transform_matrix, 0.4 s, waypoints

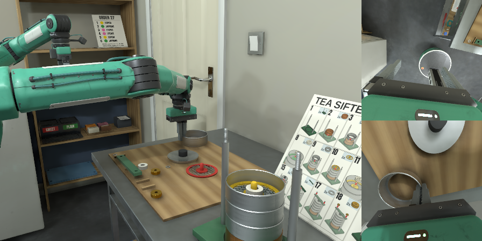R 743 -20 41, 0 0 -100, -99 13 0, 3. L 389 309 274, 0 0 -100, 0 -100 0, 110. Base. Camera 164 -1005 419, 49 83 -26, 86 -51 -2
right matrix: -0.129 -0.992 0.000 0.743 -0.992 0.129 0.004 -0.020 -0.004 0.000 -1.000 0.041; gripper: 0.003
left matrix: 1.000 0.001 -0.002 0.389 0.001 -1.000 0.000 0.309 -0.002 0.000 -1.000 0.274; gripper: 0.110
base: 0.000 0.000 0.000

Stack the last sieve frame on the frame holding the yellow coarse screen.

right matrix: -0.129 -0.992 0.001 0.743 -0.992 0.129 0.004 -0.021 -0.004 0.000 -1.000 0.067; gripper: 0.000
